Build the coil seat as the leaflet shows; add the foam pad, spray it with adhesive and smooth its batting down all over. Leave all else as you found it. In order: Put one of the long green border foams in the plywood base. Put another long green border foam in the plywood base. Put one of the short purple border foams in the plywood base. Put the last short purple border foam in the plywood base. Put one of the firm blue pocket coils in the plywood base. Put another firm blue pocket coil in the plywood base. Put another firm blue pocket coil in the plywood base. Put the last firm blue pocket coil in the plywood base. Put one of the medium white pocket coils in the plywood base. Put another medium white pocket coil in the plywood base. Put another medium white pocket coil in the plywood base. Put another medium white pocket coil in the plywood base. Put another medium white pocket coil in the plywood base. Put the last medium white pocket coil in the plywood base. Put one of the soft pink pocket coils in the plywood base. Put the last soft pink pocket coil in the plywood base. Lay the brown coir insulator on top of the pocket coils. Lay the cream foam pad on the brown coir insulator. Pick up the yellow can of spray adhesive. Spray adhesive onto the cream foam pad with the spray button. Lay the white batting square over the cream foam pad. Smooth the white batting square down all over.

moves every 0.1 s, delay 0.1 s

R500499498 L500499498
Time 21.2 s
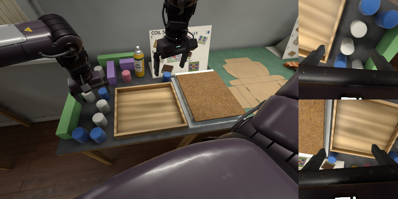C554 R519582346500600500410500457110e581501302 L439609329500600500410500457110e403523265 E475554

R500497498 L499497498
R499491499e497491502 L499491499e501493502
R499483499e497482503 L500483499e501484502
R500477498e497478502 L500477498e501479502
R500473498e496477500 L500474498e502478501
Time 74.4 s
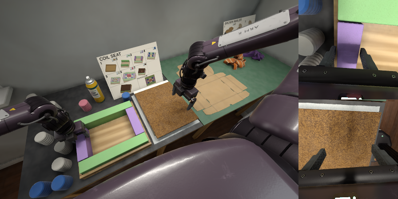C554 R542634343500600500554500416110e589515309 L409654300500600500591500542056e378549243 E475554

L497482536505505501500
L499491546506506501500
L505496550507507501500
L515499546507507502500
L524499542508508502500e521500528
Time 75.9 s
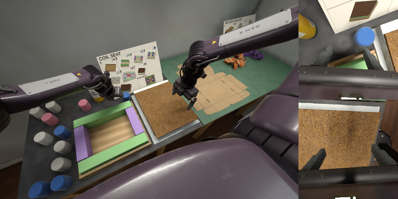C554 R542633343500600500554500416110e589515309 L451648365502591542600499499073e413553278 E475554

L526503523506506501500e529509512
L517507514504504501500e522508507
L507504506503502500500e512505504
L501501500e504504501
hold
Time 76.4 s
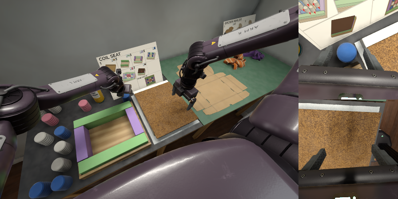C554 R542634343500600500554500416110e588515309 L459651373504588548600500492073e421557281 E475554

hold
hold
hold
L499507498
L499515497
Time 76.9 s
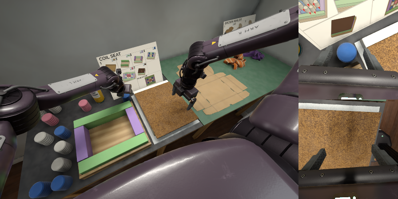C554 R542634343500600500554500416110e588515309 L459652373504588548600500492073e422558281 E475554

L499516497
L499512497
L499506498
hold
hold
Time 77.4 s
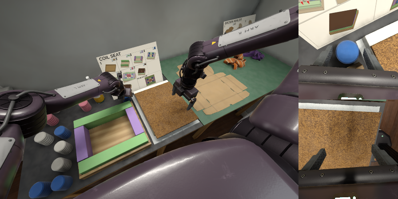C554 R542634343500600500554500416110e588515309 L459658373504588548600500492073e423561281 E475554

L499499498500500500477
L499499498
hold
hold
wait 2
L500496498
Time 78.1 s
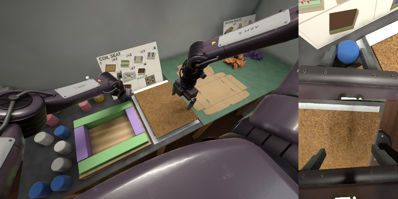C554 R542634343500600500554500416110e588515309 L459658373504588548600500492056e423561281 E475554

L500484498500500500493
L499469498500500500504
L499458497
L500454494500501500500
L499455485500503500500
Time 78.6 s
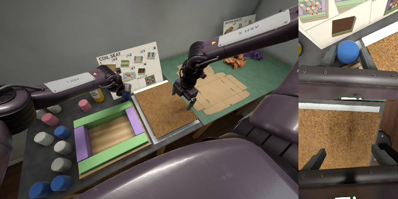C554 R542634343500600500554500416110e588515309 L459644372504588548600500492056e418551280 E475554

L499461474500504500500
L498473463500506500500e473478484
L498484455500508500500e471483481
L498493451499509499500e471488479
L499499451499509499500
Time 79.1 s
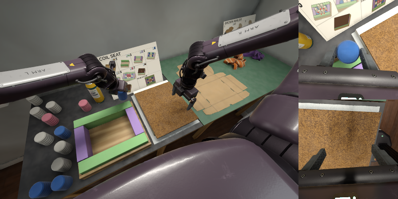C554 R542634343500600499554500416110e588515309 L458628354509587548598501481056e401539270 E475554

L499502451500509500500
L499503455500509500500
L499511468499506500500
L500517483499503500500
L500512494
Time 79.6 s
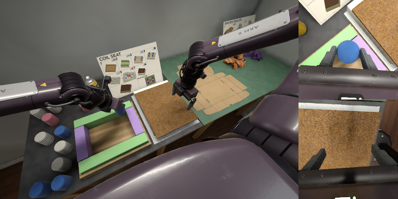C554 R542634343500600500554500416110e589515310 L458632333516588545594500467055e392540262 E475554

hold
hold
hold
hold
hold
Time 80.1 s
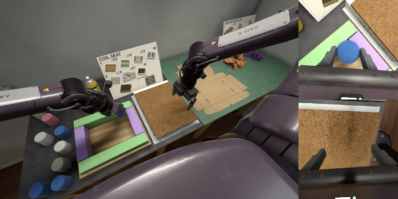C554 R542634343500600500554500416110e588515309 L458634332516588545594500467055e392540261 E475554

L499508498
L498518498
L498525498
L499529498
L500530498e505517507
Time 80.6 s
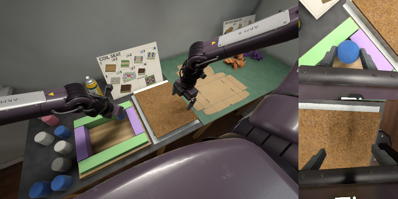C554 R542634343500600500554500416110e588515309 L458642332516588545594500467055e392547263 E475554

L500528498e505515505
L500522499e504514505
L500515500e504510504
L501508502
L501504502500500500510
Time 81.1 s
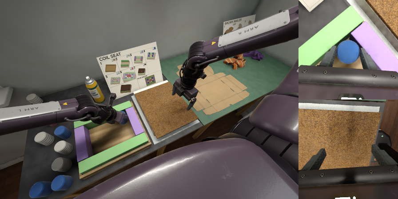C554 R542634343500600500554500416110e589515309 L458654333516588545594500467055e394552265 E475554

L501504503500500500506
hold
hold
hold
hold
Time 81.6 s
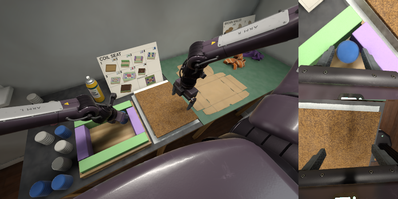C554 R542634344500600500554500416110e588515310 L458655334516588545594500466061e394553266 E475554

L500503500
hold
hold
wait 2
L496489499499499500500
L490476497498496500513
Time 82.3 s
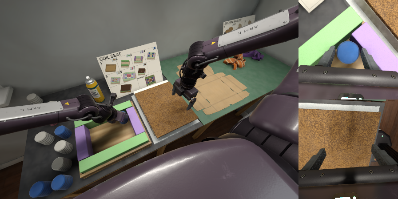C554 R542634343500600500554500416110e588515310 L457653334516588545594500467061e394552265 E475554

L476475493496491499500
L462484487493487499500
L456492485492485499500
L455498485492485498500e487493483
L455500487492485498500
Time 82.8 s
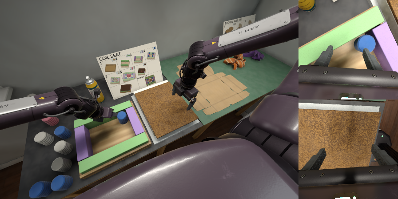C554 R542634343500600500554500416110e589515309 L438646328508593537599495491074e386545255 E475554

L456501487492484499500
L457501486492484499500
L456500486492485499500
L456499486492485499500
L456500486492484499500
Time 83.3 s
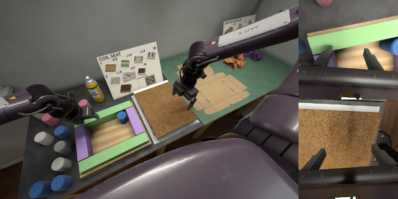C554 R542634343500600500554500416110e589515309 L413646321502597523597493522074e380545246 E475554

L456500486492484499500e496498492
L457500486492485499500e497498494
L457500486492485499500e498499496
L457500486492485499500
L458500486493485499500
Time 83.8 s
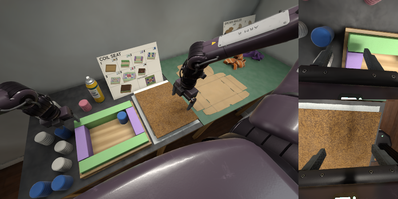C554 R542634343500600500554500416110e589515309 L389647314499600508586496551074e378544242 E475554

L462501487493486499500
L472509490495490499500
L485515494497494500500
L494511496
hold
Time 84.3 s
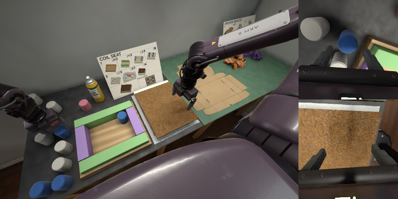C554 R542634343500600500554500416110e589515309 L376651309500600500576500565074e378548243 E475554

hold
hold
L501507499
L501515499
L501516498
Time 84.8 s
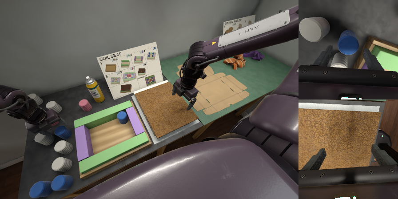C554 R542634343500600500554500416110e589515310 L376655309500600500576500564074e378549244 E475554

L501512498
L501506499
hold
hold
L500499499500500500477
hold
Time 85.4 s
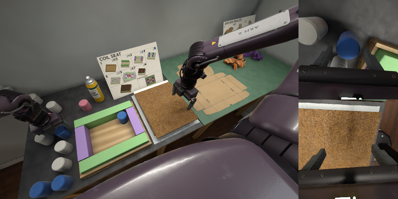C554 R542634343500600500554500416110e589515309 L376658309500600500576500564074e379551244 E475554

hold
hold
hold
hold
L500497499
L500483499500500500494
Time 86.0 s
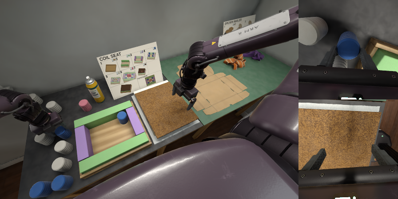C554 R542634343500600500554500416110e589515309 L376658309500600500576500564055e379551244 E475554

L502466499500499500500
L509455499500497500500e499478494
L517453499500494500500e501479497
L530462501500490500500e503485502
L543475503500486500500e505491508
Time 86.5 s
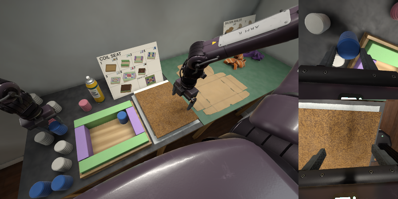C554 R542634343500600500554500416110e589515309 L382638310500600501572500570056e378541240 E475554

L550488504499483500500
L552496504499482499500e510497519
L552500503500482499500e513495522
L550499503500483500500e513498522
L541500502500486500500e511502519
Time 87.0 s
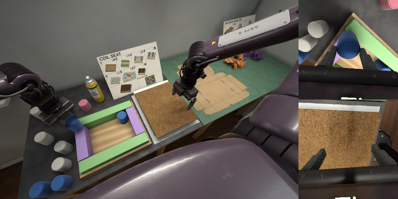C554 R542634343500600500554500416110e589515309 L409634312500600500546500589055e383538249 E475554

L529500501500490500500e510499515
L515499500501494499500e506498508
hold
hold
hold
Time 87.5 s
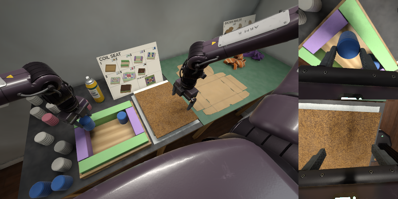C554 R542634343500600500554500416110e589515309 L420634313500600500533500594055e385538252 E475554

L499512498
L499525498
L499533498
L499536498
L499533499
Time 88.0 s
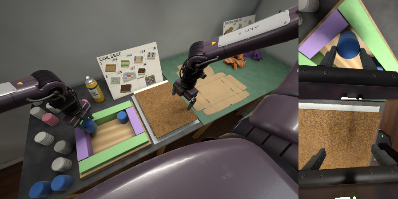C554 R542634343500600500554500416110e589515309 L420646313500600500534500594055e386546255 E475554

L498527499
L497516499
L496507500500500501510
L496501500500500500506
L498501499500500500500e504498504
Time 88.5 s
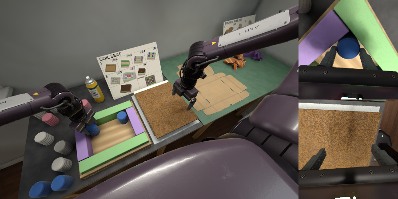C554 R542634343500600500554500416110e589515310 L419656313500600500534500594055e386550257 E475554

hold
hold
hold
L499500499
hold
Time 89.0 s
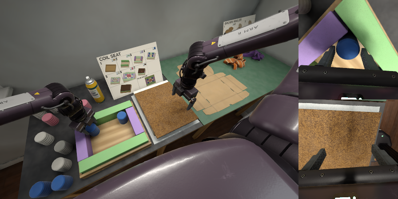C554 R542634343500600500554500416110e588515309 L418656313500600500534500594061e387549257 E475554

hold
hold
hold
L498485494500500499513
L495471486499500497500
L492475470498500494500
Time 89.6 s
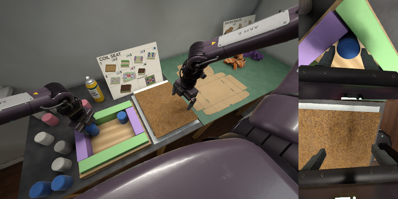C554 R542634343500600499554500416110e589515309 L418652312501600500534500594061e384546253 E475554

L488487455497500491500
L486495448496500489500
L485499447496500488500
L485500447495500488500
L486499448495500489500
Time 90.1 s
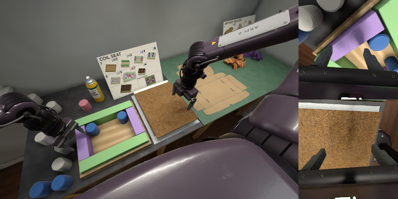C554 R542634343500600500554500416110e589515310 L411647287520598494533499594074e373547226 E475554

L486499448496500489500e494502453
L486499448496500489500
L486499449496500489500
L487501452496501489500
L491509466497501493500
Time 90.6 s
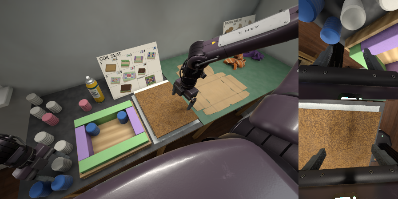C554 R542634343500600500554500416110e589515310 L403646259540591486533499594074e372550200 E475554

L495516482498500497500
L499512493
hold
L501500499500500500500
hold
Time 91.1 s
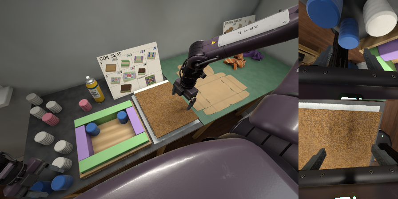C554 R542634343500600500554500416110e589515310 L401651251545588484534500594074e372551198 E475554

hold
L500507500
L501515500
L501515500e499508508
L500512499
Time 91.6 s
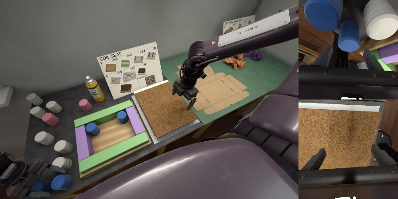C554 R542634343500600500554500416110e589515310 L401655252545588484534500594074e371553201 E475554

L501507498
hold
hold
L500499499500500500477
hold
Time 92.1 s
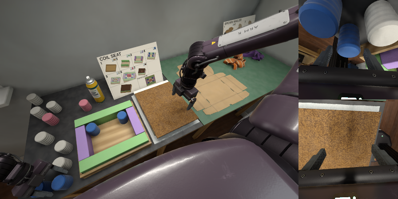C554 R542634343500600500554500416110e589515310 L401658251545588484534500594074e371554201 E475554

hold
hold
hold
hold
L501497499
L501485500500500500493
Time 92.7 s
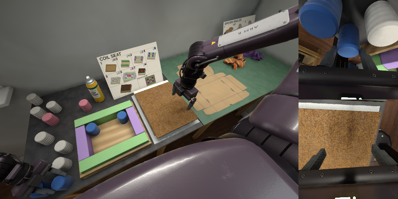C554 R542634343500600500554500416110e589515310 L401658251545588484534500594056e371554201 E475554

L501470500500500500504
L504460503
L508457507
L516462516
L523471526
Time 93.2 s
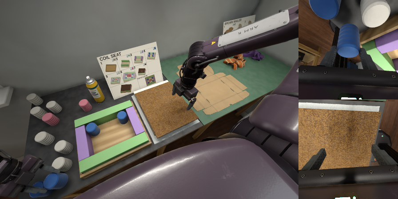C554 R542634343500600500554500416110e589515310 L403640254545588484533500594055e372551197 E475554

L528483532
L531493535e497492539
L532498536e500493543
L531499535e502495543
L531499534
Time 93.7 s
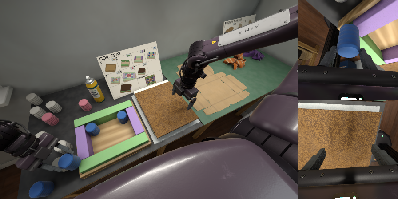C554 R542634343500600500554500416110e589515309 L419633273545588483534501594055e371547218 E475554

L529500532
L523500525
L516499518
L509499509
hold
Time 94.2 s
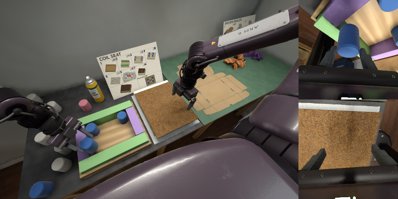C554 R542634343500600500554500416110e589515309 L432634287545588484534500594055e374548232 E475554

hold
hold
L499513499
L499527499
L500533498
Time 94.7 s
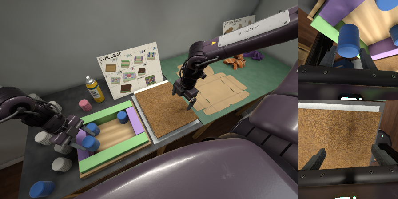C554 R542634343500600500554500416110e589515310 L432638288545588484534500594055e374550234 E475554

L500532499e503511510
L499527498
L499519498
L499510495
L499504494500500500510
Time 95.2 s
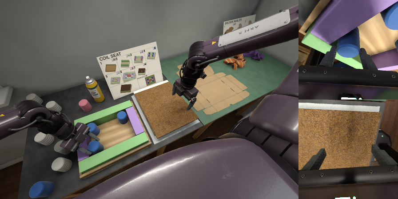C554 R542634343500600500554500416110e589515309 L432652287545588484534500594055e375555236 E475554

L499501496500500500506
L499501497
hold
hold
hold
